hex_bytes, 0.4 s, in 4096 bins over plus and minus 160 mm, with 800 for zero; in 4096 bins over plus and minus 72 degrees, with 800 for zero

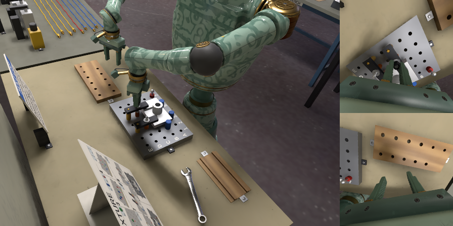R -197 683 1034, -1 100 0, -85 0 52, 56. L -62 714 789, 0 100 0, 23 0 97, 16. Base. Camera 1681, 7 69 72, 99 -10 0

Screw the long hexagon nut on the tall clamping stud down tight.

8008008008008008007EC8048038037FE800DA2ED6800800800
